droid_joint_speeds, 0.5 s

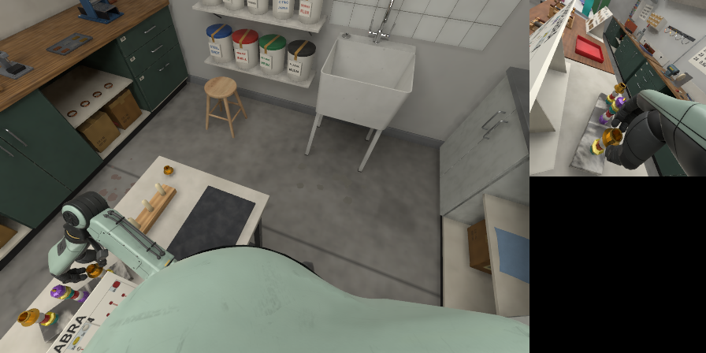R joints -37 19 99 33 -98 -54, 423 412 147, 0 0 -100, -21 98 0, 36, tips 19 28 149, 31 83 150, 8 83 150, -13 49 80. Torso joints 766. Base. Camera 97 -23 878, 53 -18 -83, -32 -95 0

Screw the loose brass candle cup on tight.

[-0.01, 0.30, -0.48, 0.19, -0.44, -0.90, 0.82, 0.000, 0.013, 0.000, 0.000, -0.021, 0.000, 0.000, -0.014, 0.000, 0.000, 0.000, 0.000, 0.000, 0.000, 0.000, 0.000]
